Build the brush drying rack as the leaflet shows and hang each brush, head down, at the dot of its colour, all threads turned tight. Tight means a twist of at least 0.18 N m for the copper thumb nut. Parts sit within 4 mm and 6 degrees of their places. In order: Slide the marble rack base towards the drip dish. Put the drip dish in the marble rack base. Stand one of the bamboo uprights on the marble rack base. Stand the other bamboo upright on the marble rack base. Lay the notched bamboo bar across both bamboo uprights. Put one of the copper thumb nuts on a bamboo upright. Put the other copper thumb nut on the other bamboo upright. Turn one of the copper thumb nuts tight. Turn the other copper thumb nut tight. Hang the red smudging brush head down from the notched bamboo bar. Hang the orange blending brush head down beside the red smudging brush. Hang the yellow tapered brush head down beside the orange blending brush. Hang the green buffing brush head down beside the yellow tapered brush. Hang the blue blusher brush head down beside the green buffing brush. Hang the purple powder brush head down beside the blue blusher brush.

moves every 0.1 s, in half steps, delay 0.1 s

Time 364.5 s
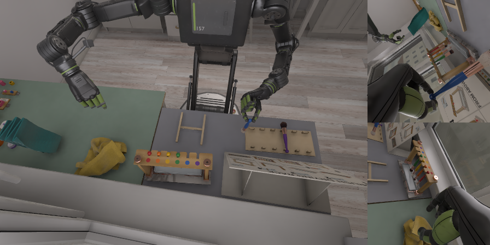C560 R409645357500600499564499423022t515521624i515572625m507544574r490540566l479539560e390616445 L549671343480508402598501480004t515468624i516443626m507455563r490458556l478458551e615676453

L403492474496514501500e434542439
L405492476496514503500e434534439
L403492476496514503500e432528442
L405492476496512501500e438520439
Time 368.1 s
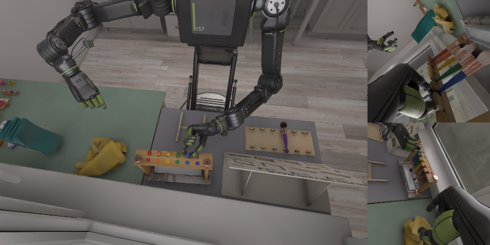C560 R409645357500600499564499423022t515521624i515572625m507544574r490540566l479539560e390616445 L491668310458500409591501458006t516469624i516441627m507455563r490457556l478458551e584681396

Lt500506500i499492499m500503504r500500504l501502505
Lt500503500i499496499m500501507r500502506l500501503
Lt499498500m500500504r500501503l501502505
Lm499499505r500500502l501501504
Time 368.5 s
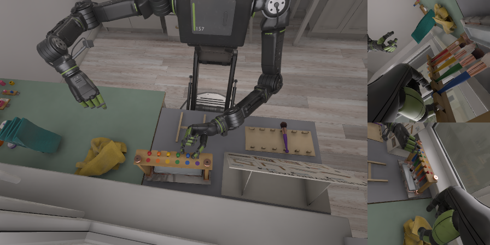C560 R409645357500600499564499423022t515521624i515572625m507544574r490540566l479539560e390616445 L491668310458500409591501458014t516474624i515434625m507457569r490459561l478460555e584681396

Li500501500m499500505r500500502
Lt500499500
Lr500500502l500500502
Lm500499501r500500502
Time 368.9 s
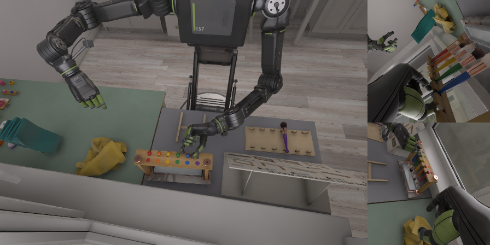C560 R409645357500600499564499423022t515521624i515572625m507544574r490540566l479539560e390616445 L491668310458500409591501458011t515472624i515434625m506457573r490459563l479461558e584681396

hold
Lr500501501
Lr500501501
hold
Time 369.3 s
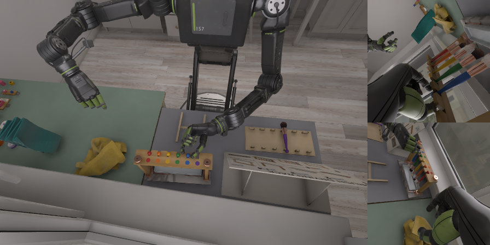C560 R409645357500600499564499423022t515521624i515572625m507544574r490540566l479539560e390616445 L491668310458500409591501458012t515472624i515434625m506456574r490459565l478461560e584681396

hold
hold
hold
L505496507
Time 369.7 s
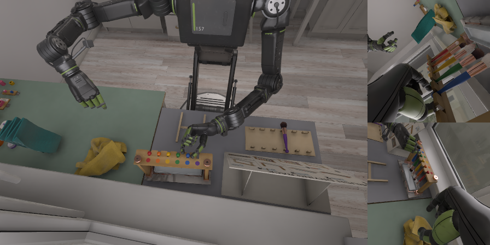C560 R409645357500600499564499423022t515521624i515572625m507544574r490540566l479539560e390616445 L491668310458500409591501458012t515472624i515434625m506456574r490460566l478461560e584681396

L508492515
L517488530
L527484546
L541486556504500499500
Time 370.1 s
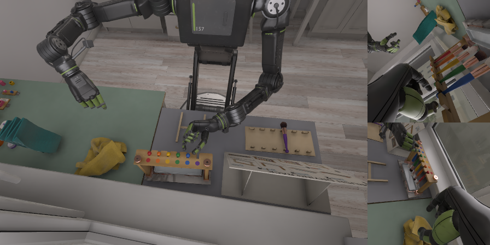C560 R409645356500600499564499423022t515521624i515572625m507544574r490540566l479539560e390616445 L493666314458500409591501458012t515472624i515434625m506456574r490460566l478461560e586682398

L551492555512498498500e525516555
L562504545519496495500e524512553
L570512534527496492500e531506542
L576516523531496489500e536498527
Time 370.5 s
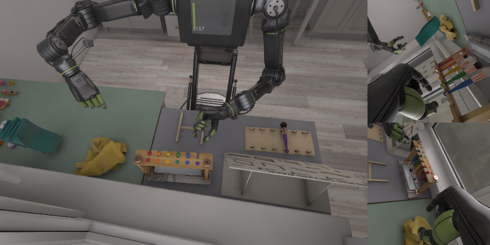C560 R409645357500600499564499423022t515521624i515572625m507544574r490540566l479539560e390616445 L506667326460514409592503460012t515472624i515434625m506456574r490460566l478461560e594685412

L577518515533494489500
L576518509535494489500
L576518505535494489500
L577520498535494491500
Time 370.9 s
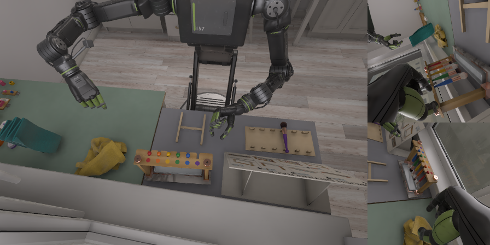C560 R409645357500600499564499423022t515521624i515572625m507544574r490540566l479539560e390616445 L523673329466540415594505465012t515472624i515434625m506456574r490460566l478461560e604682413

L574518495533496491500e538480486
L574518493533496489500
L574520493535494489500
L573520491535494489500
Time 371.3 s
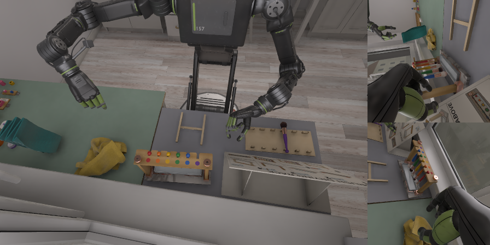C560 R409645357500600499564499423022t515521624i515572625m507544574r490540566l479539560e390616445 L539678328473562427595507470012t515472624i515434625m506456574r490460566l478461560e613677410

L573520491533494489500
L574520493533494489500
L574520493535494489500e525472478
L573520491535494489500e521474477
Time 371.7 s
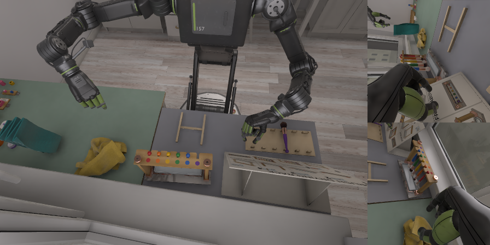C560 R409645357500600499564499423022t515521624i515572625m507544574r490540566l479539560e390616445 L553683327480579442597507475012t515472624i515434625m506456574r490460566l478461560e619672407

L573520491535496489500e520472475
L573522491535496489500
L573522491533494489500
L573522491533494489500
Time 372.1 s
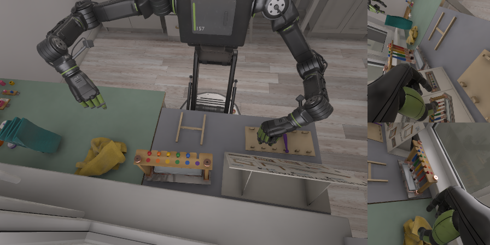C560 R409645357500600499564499423022t515521624i515572625m507544574r490540566l479539560e390616445 L569688326488592464598505480012t515472624i515434625m506456574r490460566l478461560e623666402

L573522491533494489500
L572526493531496489500
L570532493527496492500
L564542494519496493500
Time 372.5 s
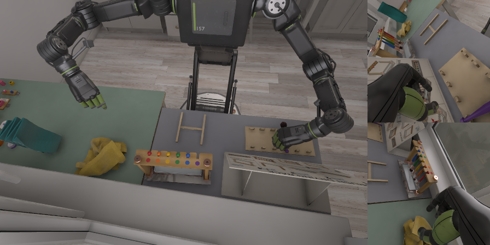C560 R409645357500600499564499423022t515521624i515572625m507544574r490540566l479539560e389616445 L587696325496599489599502485012t515472624i515434625m506456574r490460566l478461560e626659394

L556546497511498494500
L541542502
L526528500
L512514502
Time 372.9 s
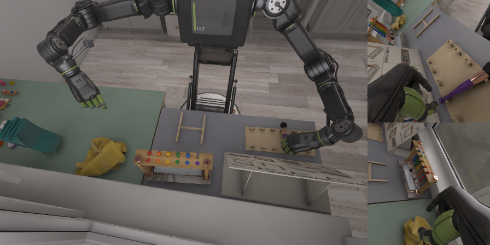C560 R409645357500600499564499423022t515521624i515572625m507544574r490540566l479539560e389616446 L597704324499600494599501486012t515472624i515434625m506456574r490460566l478461560e626658394

L504504501
L500498502500500500500
hold
L500500502t500502500i499498500
L500506500
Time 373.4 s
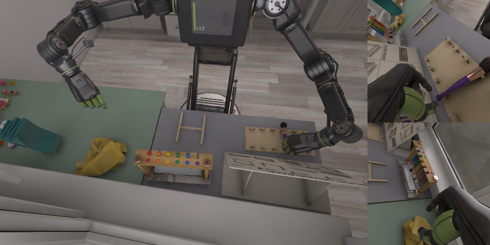C560 R409645357500600499564499423022t515521624i515572625m507544574r490540566l479539560e389616446 L597705324499600494599501486012t515472624i515434625m506456574r490460566l478461560e626659394

L500514500t500502500
L500522500i500499500
L500528502
L500522502
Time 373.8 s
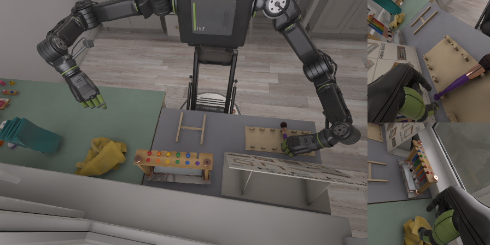C560 R409645357500600499564499423022t515521624i515572625m507544574r490540566l479539560e389616445 L597709324499600494599501486015t515474624i515433625m506456574r490460566l478461560e624660393

L498514502
hold
hold
L502498502
